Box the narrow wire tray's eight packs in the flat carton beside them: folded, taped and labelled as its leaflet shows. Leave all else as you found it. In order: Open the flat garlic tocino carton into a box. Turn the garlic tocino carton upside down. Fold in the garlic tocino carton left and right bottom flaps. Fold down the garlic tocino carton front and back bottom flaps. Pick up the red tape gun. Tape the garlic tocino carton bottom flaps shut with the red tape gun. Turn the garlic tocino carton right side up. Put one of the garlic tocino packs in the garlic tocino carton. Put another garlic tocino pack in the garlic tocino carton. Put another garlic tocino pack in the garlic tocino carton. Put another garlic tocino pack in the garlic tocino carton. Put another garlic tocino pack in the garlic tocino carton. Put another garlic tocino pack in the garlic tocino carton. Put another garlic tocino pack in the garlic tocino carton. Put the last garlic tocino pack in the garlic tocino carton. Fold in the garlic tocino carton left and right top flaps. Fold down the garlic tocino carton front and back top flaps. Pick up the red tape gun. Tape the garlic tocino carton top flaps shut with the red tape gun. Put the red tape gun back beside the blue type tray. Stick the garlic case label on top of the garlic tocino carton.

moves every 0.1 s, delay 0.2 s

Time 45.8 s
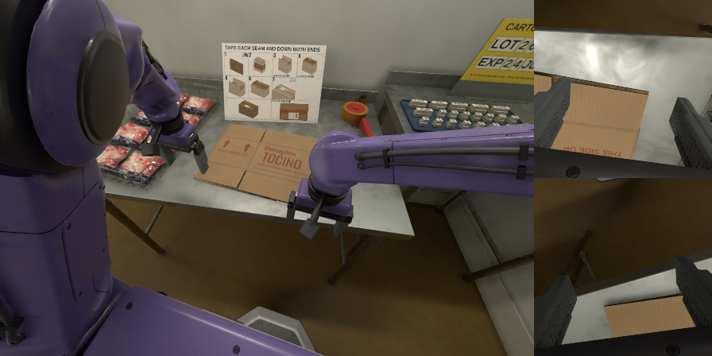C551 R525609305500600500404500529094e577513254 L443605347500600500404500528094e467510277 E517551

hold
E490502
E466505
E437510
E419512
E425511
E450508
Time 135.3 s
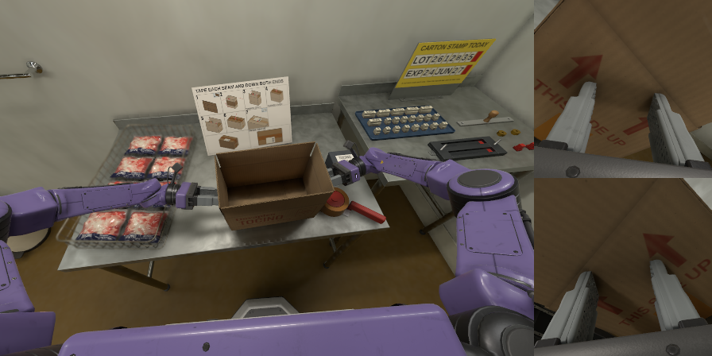C554 R541647352407519469484556581050e601585302 L461647338598520505516443419051e381575281 E496554

R509509501 L491508496
R522500504 L478499494
R533496506 L467495494
R528495505 L472495495
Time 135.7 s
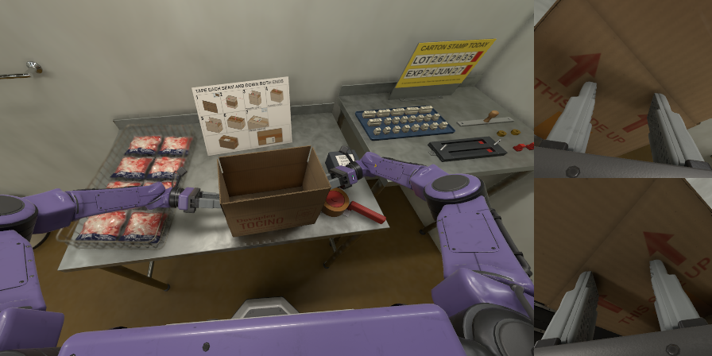C554 R542653352407518467486564575050e595591304 L460652337598518502513436425050e384581284 E496554

hold
L495499499
hold
hold
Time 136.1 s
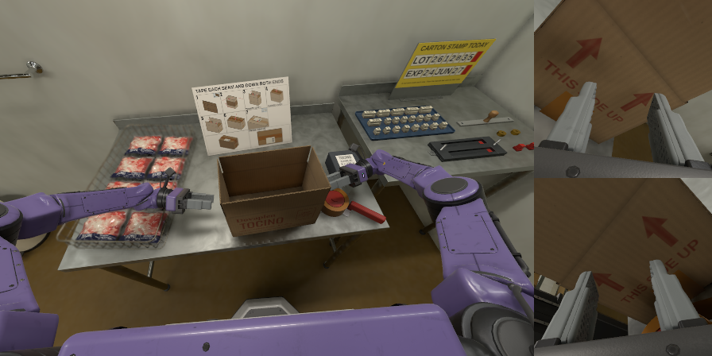C554 R550651354407518467486564575050e595593303 L452651336598518502513436425050e381579281 E496554

hold
R501481496506496500497 L495484493507503501503
R502465492512492501493e523470493 L490472485516506502506
R504459486521486502500 L483473476527510504500
R505467480526481503496 L480488468535514505504
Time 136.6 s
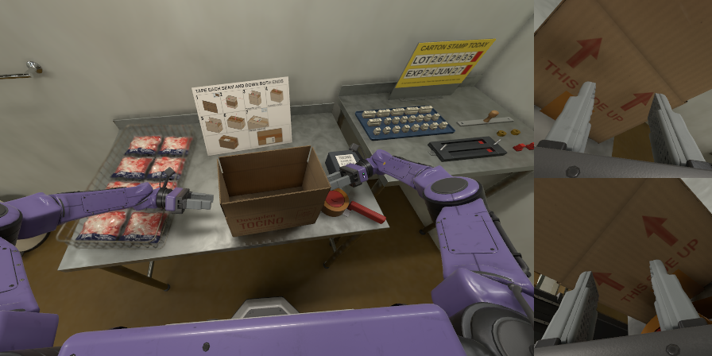C554 R550651354408519467486564576047e596592303 L451650336598519501513437424053e381579280 E496554

R505477478530478504500 L477501465539516505500
R506483479531476505496 L475508465540517505504
R506486480531475506500 L475510466540518504500
R507485480530474506496 L476510466541519504504
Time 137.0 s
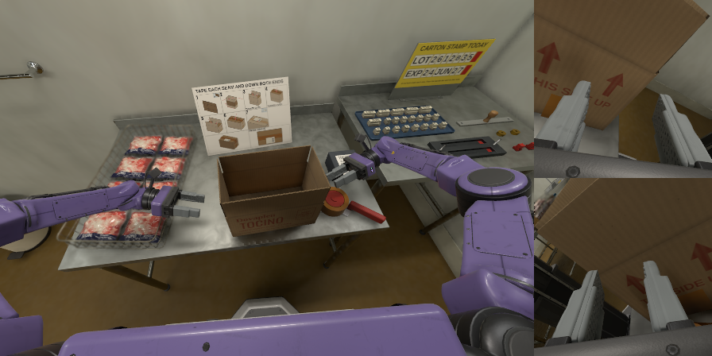C554 R552639349414527456469541586039e603581301 L445644327597524496504467406060e374573272 E496554

R508485480530474506500 L476509466540519504500
R508485481529473506495 L476509467540519504504
R508486482529473507500 L476509469539520505500
R508487484528472507496e512489488 L477510470539521505504
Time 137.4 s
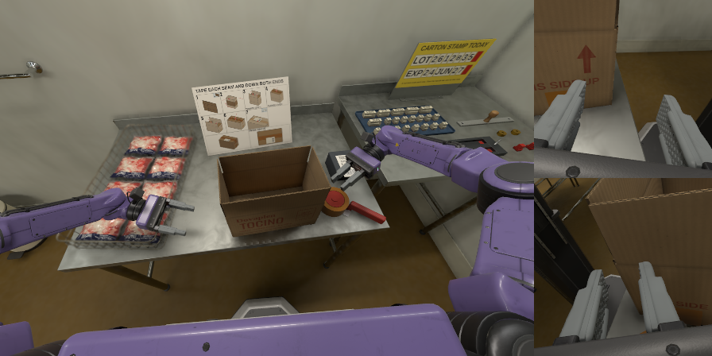C554 R554634342426539445443508582031e607575298 L437647315594533490485513402068e369573261 E496554

R508487485528472507500e513492487 L477509472538522506500
R508487486527471507496 L477509473538523507504
R508487486526471507500 L476508474537524508500
R508486487525470507496 L476508475536525509504
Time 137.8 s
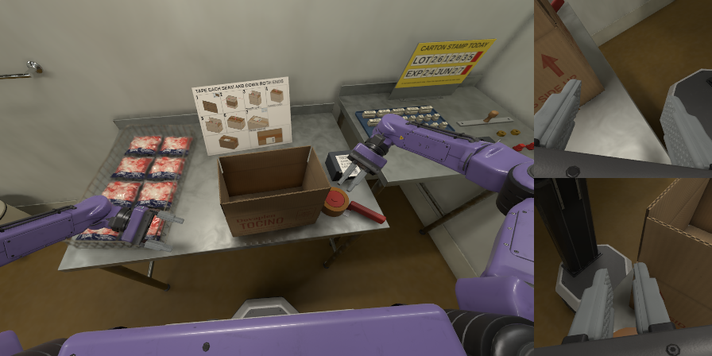C554 R556630337439551439424482562022e611571294 L431650306590542486465548419076e366574250 E496554

R507486488525470507500 L476507477534526510500
R507486490525469507496 L476507478533527510503
R507487491524469507500 L475506480532529511500e501508464
R507487492523468506500 L475505481530530512504e503507467
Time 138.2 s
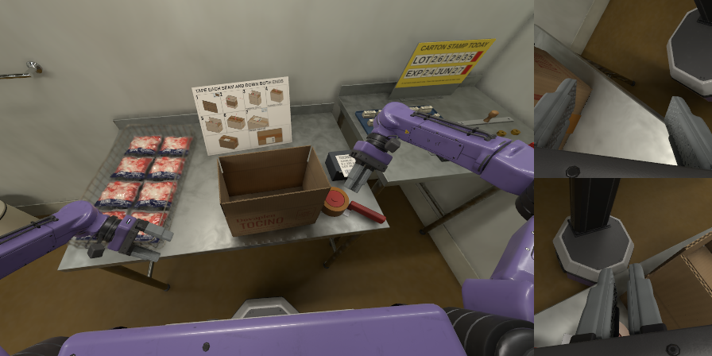C554 R559626332455565439411462525014e615568290 L423653298581557484443570458084e364577236 E496554

R506487492523468506500 L475504483528531513500e504506470
R505486493522468506496 L475503486526532514500e505509472
R505485494522467505500 L475503488525534515500
R504485495521467504495 L475502490523535515503
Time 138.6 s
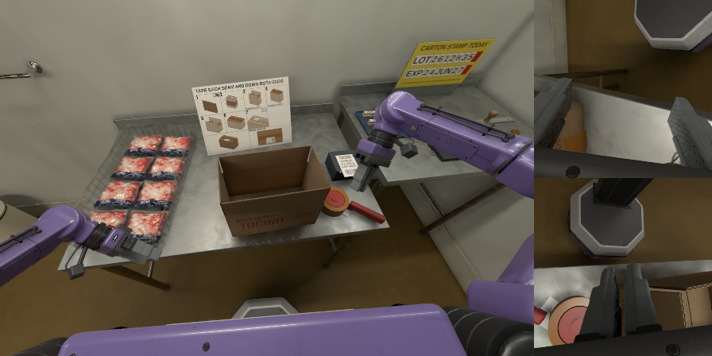C554 R561621329472580447415454475010e618566286 L414655290565574484427567512091e365580224 E496554

R504485496521466504500e507501489 L475501491522536515500
R503485497521466503500e507503489 L475500493520536515500
R503484498520466503500 L476499495519537516500
R503484498520466502500 L476498497517537517500
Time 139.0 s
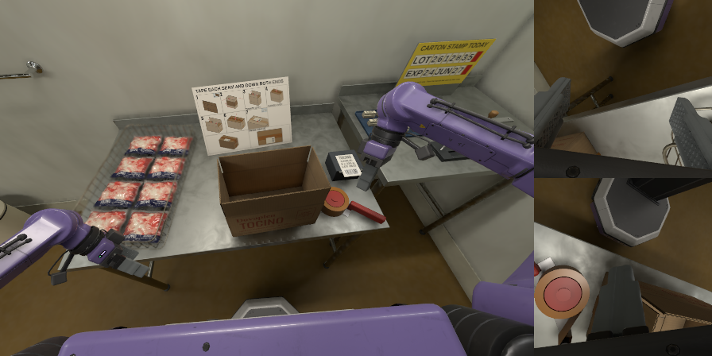C554 R563616327485591461435461435000e621565281 L405656287545588485431545556094e367583216 E496554

R503483499519465501500 L477497499516538517500
R501483499519465500500 L477496501514538517500
R501482500519465499500 L478495502513539517500
R500483500518467499500 L479495503512537516500e508509484
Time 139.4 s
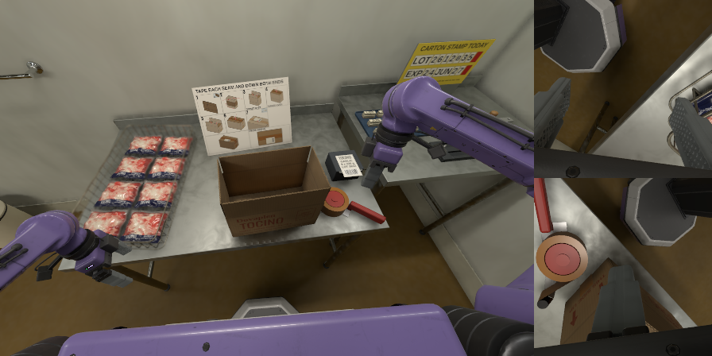C554 R564611327494597479467478408000e623566277 L397656285522597490456519588094e369585210 E496554

R500488500513476499500 L486497502508526512500e507510487
R500493500507487499500 L493498501504514506500e504506492
hold
L499500501
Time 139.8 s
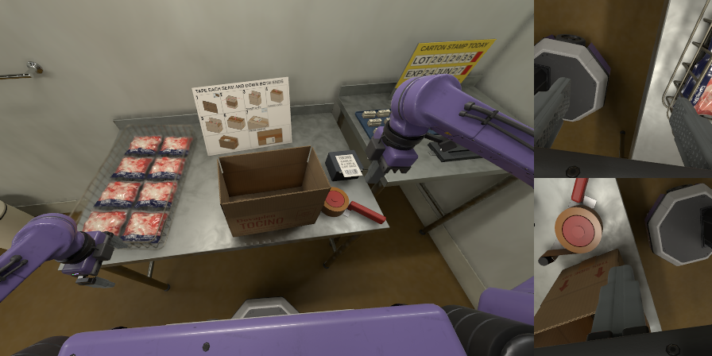C554 R564605327499600498504498400000e626566273 L391654286502600499494501600094e371588206 E496554

L499500501500500500500
L500500500
L500500499 B503500500
B511500500
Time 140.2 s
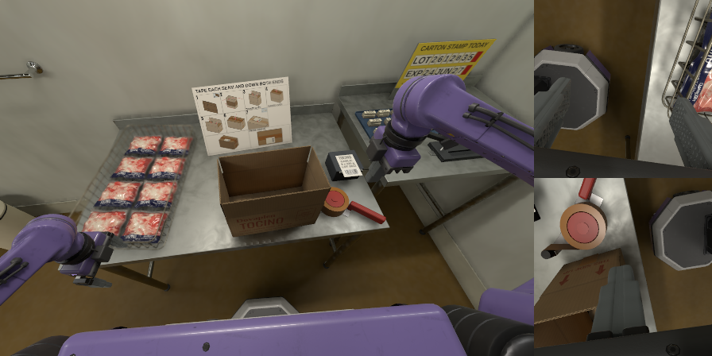C554 R564605327500600500508500400000e626566272 L390654286500600500499500600094e372588205 E496554

B523500499
B536500498
B548500498
B558500498
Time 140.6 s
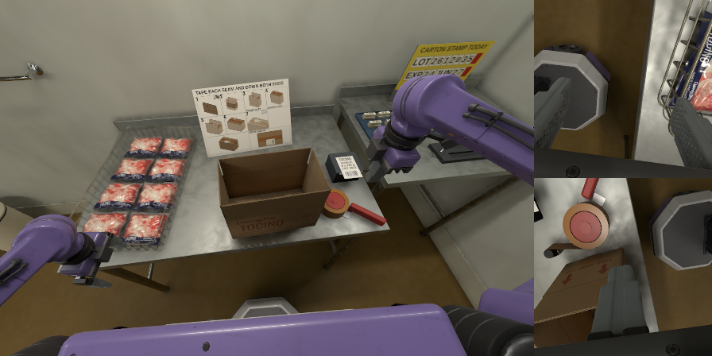C554 R564604327500600500507500400000e626566274 L390654287500600501499499600094e372588207 E496554

B564500498
B568500497
B570500497
B569500497
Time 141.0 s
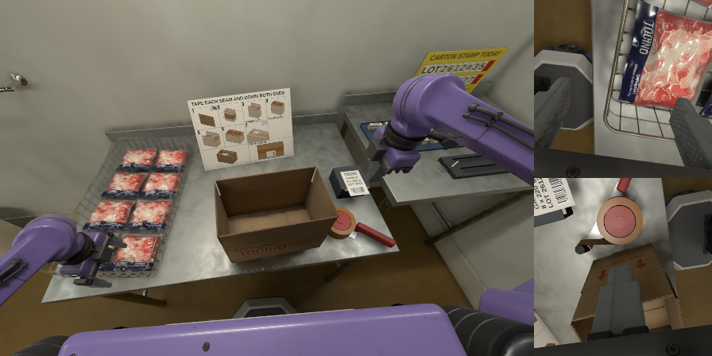C554 R564605327500600500507500400000e626566272 L390654286500600500499500600094e372588205 E496554

B566500497
B560500497
B551500497
B540500498
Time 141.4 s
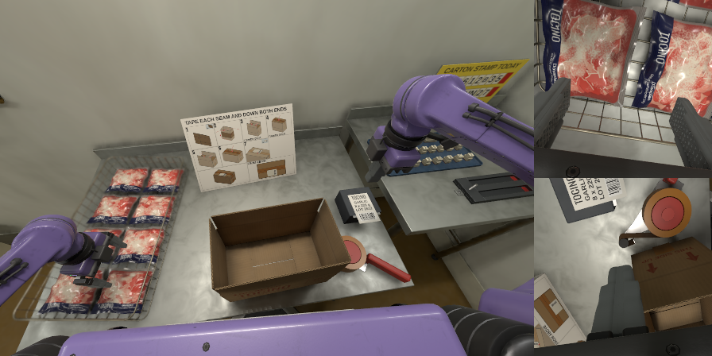C554 R564605326500600500507500400000e626566272 L390654286500600500499500600094e372588204 E496554

B529500499
B517500499
hold
hold
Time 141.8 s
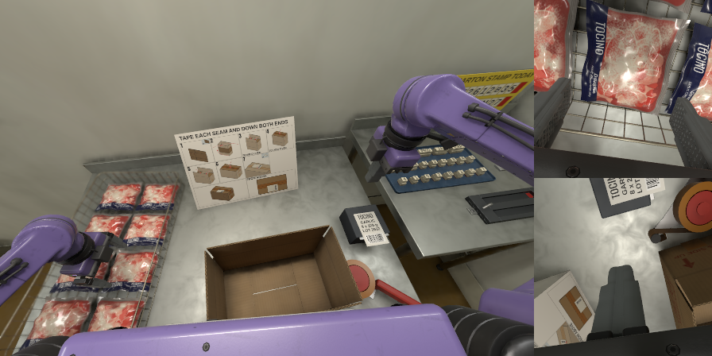C554 R564605326500600499507499400000e626566271 L390654286500600500499500600094e372588204 E496554

hold
hold
hold
hold
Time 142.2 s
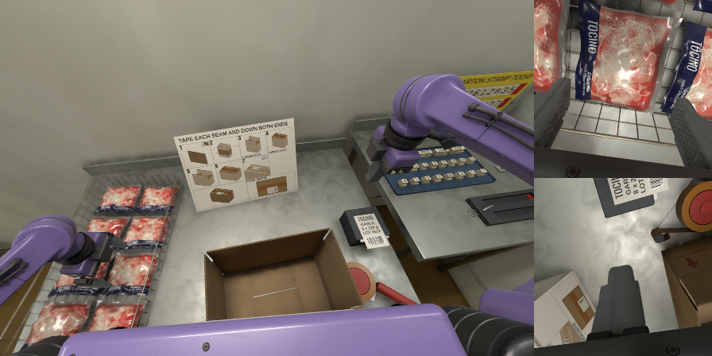C554 R564605327500600500507500400000e626566272 L390654286500600500499500600094e372588205 E496554

hold
hold
hold
hold
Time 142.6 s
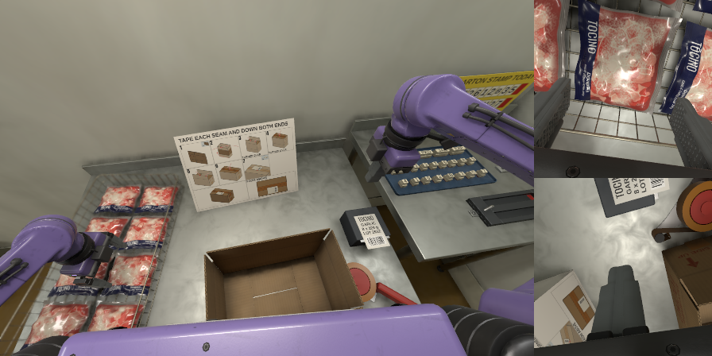C554 R564605327500600500507500400000e626566272 L390654286500600500499500600094e372588205 E496554

hold
L500518500
L500535499
L500550498
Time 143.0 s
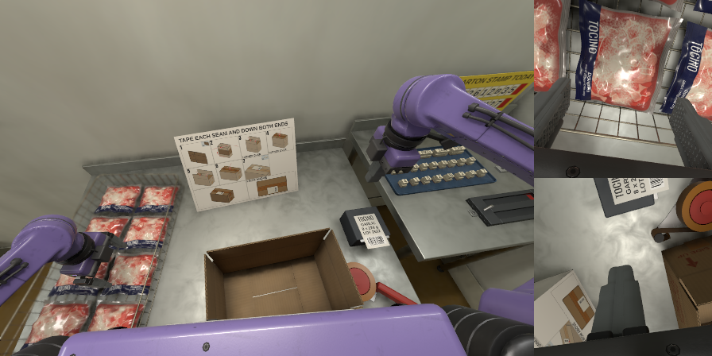C554 R564605327500600500507500400000e626566272 L390654286500600500499500600094e372588205 E496554

L500553499
L500549499e494500516
L500543500e494500517
L500537500e494499519
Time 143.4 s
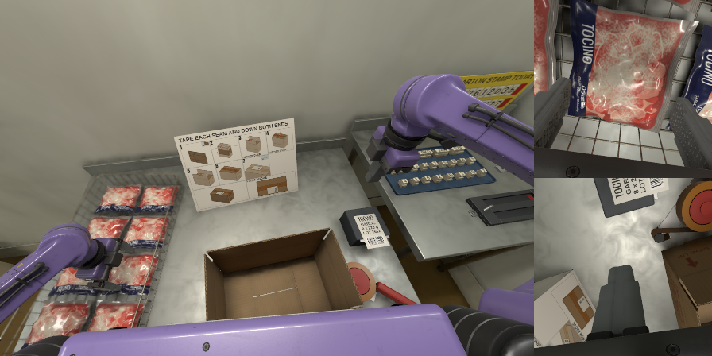C554 R564605327500600500507500400000e626566272 L390665286500600500498500600094e370588208 E496554

L500533500e494498520
L500525499
L499518499500500500492
hold
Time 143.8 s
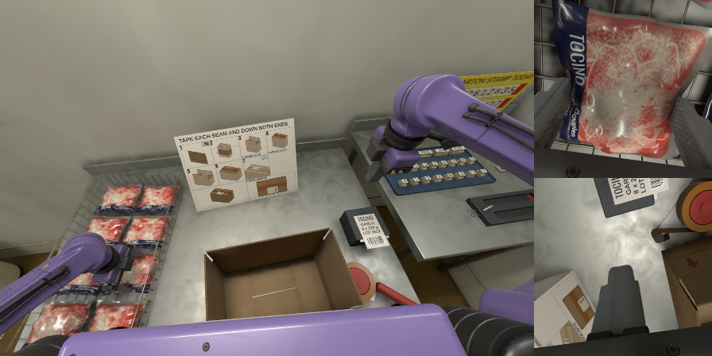C554 R564605327500600500507500400000e625566273 L390680286500600500499500600094e368587215 E496554

L499512498498500499492
hold
L499511498498500499492
hold
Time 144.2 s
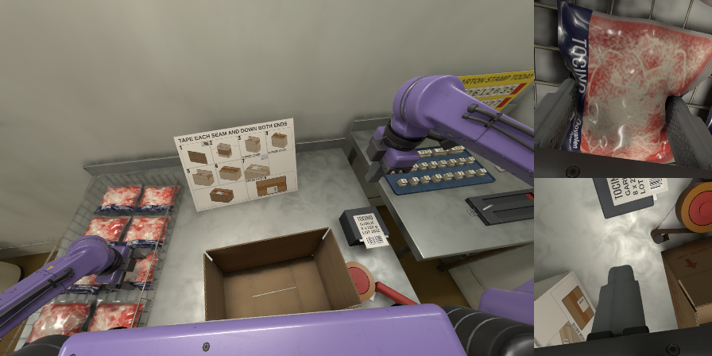C554 R564605327500600500507500400000e625566273 L389682287499600502499498600082e367588216 E496554

L498511498498500500492
hold
L498510498499500500492
hold
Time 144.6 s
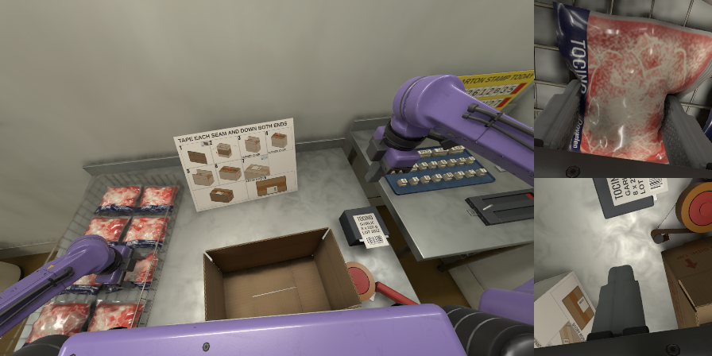C554 R564605327500600500507500400000e625566273 L389682287500600501499499600072e367588216 E496554

L498510498499499499492
hold
L498510498499499499492
L498509498
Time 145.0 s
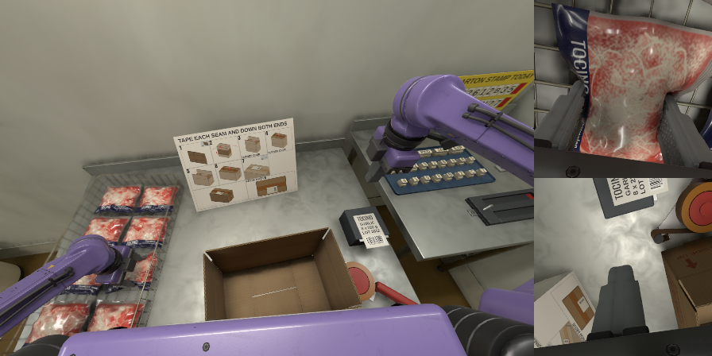C554 R564605327500600500507500400000e625566273 L390682287499600501499499600065e367588216 E496554

L498508498499500500492
hold
L499506498498500500492
L499504498
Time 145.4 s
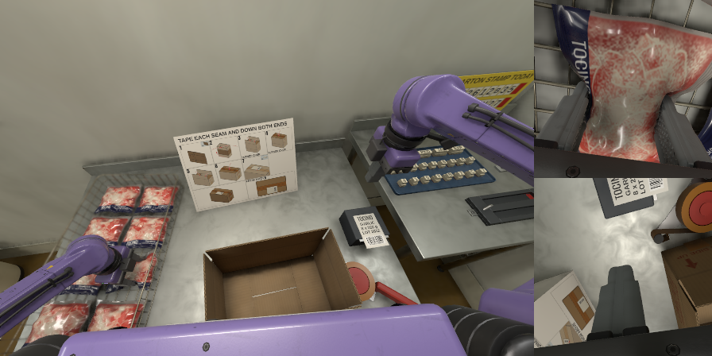C554 R564605327500600500507500400000e625566273 L390682287500600501499499600059e367588216 E496554

L499501498498500500492
L499493498
L499482498
L499462498
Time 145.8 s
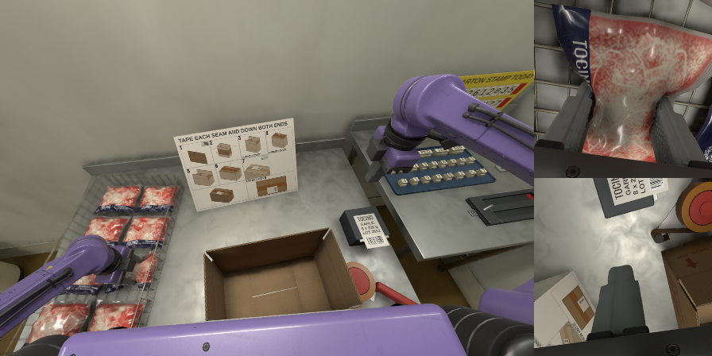C554 R564605327500600500507500400000e625566273 L390681287500600502499498600054e368588215 E496554

L500443499499500500492
L501429499e509500476
L501429499e508501482
L500448499e505500489
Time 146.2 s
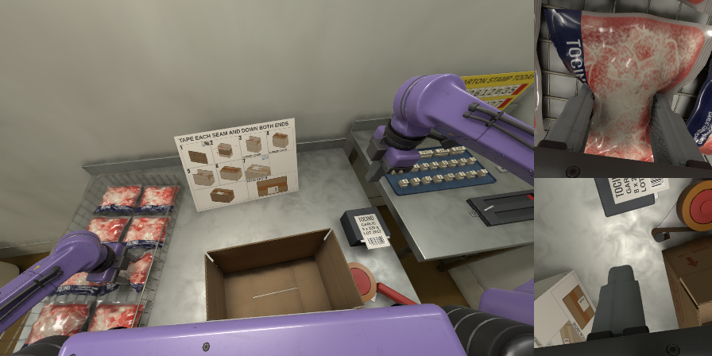C554 R564605327500600500507500400000e626566272 L390672286500600500499500600052e370588209 E496554

L499472500499500500492
hold
hold
hold
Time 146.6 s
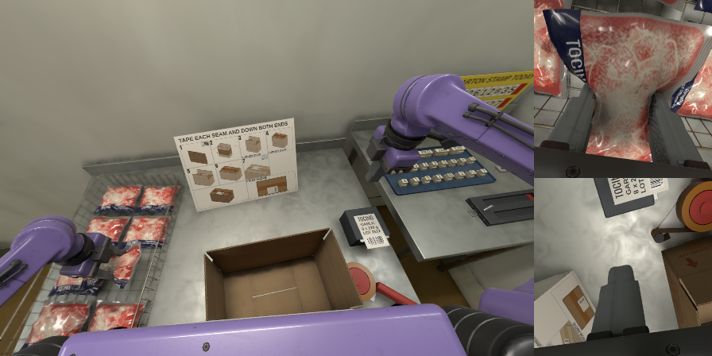C554 R564605327500600500507500400000e626566272 L390653286500600500499500600049e372588204 E496554

L501499499500500500492
hold
L500499500
hold
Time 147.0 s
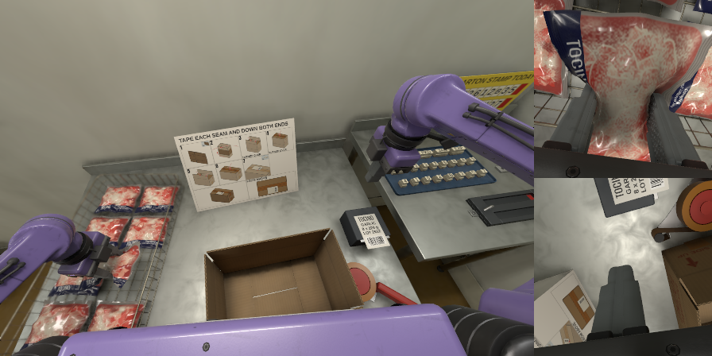C554 R564605327500600500507500400000e626566272 L390653286500600500499500600047e372588205 E496554

L500499500500500500492
hold
hold
hold
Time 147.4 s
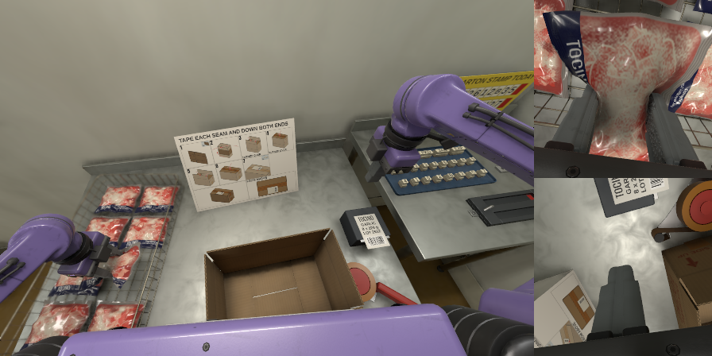C554 R564605327500600500507500400000e626566272 L390653286500600500499500600045e372588205 E496554

L500500500500500500492
hold
hold
hold
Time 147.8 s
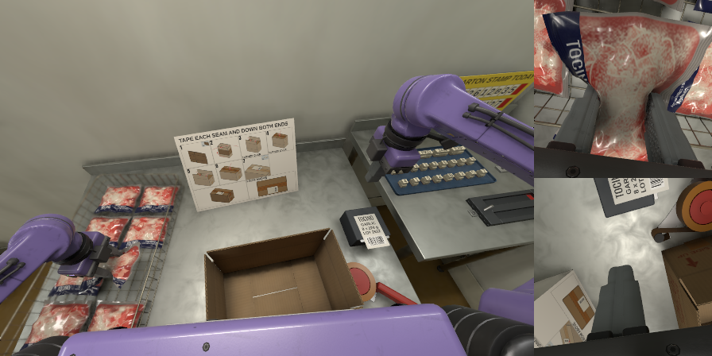C554 R564605327500600500507500400000e626566272 L390653286500600500499500600043e372588205 E496554

L500499500500500500492
hold
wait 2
L500499500500500500492
hold
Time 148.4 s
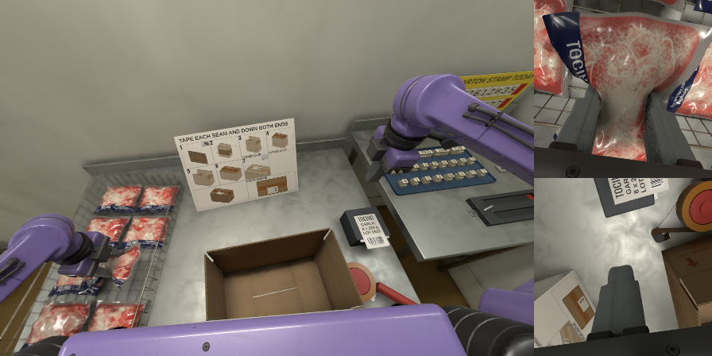C554 R564605327500600500507500400000e626566272 L390653286500600500499500600042e372588205 E496554

hold
hold
L501499500500500500492
hold
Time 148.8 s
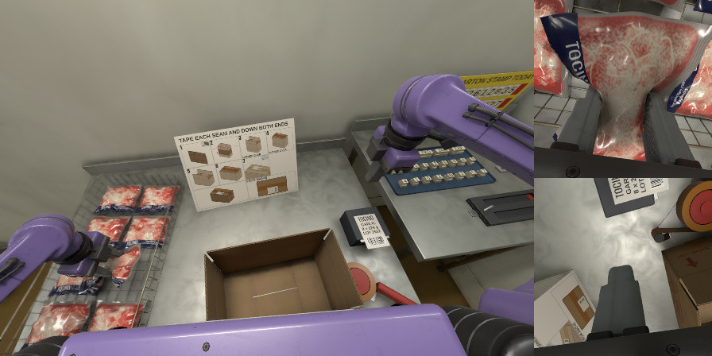C554 R564605327500600500507500400000e626566272 L390653286500600500499500600040e372588205 E496554

hold
hold
L500500499500500500492
hold
